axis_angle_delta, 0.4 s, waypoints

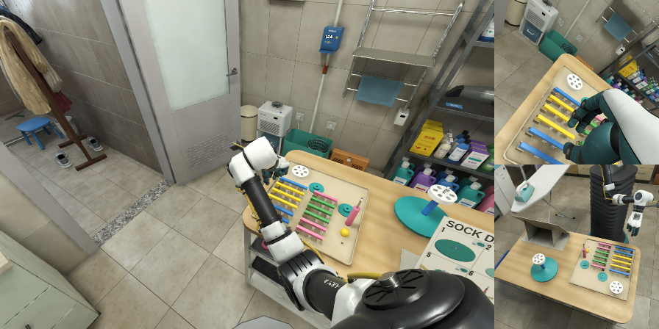R 492 -385 233, 0 0 -100, 46 -89 0, 20, tips 15 29 124, 24 64 125, 6 65 125, -10 40 66, -22 39 60. Base. Head -30 42. Camera 65 -44 790, 64 -37 -67, -50 -87 0

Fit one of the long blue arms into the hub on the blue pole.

position: -0.5 -0.2 -15.6; rotation: 0.08 0.06 0.99 1.0; gripper: 2.1; thumb: 0.0 0.0 0.0; index: 0.0 0.0 0.0; middle: 0.0 0.0 0.0; ring: 0.0 0.0 0.0; little: 0.0 0.0 0.0
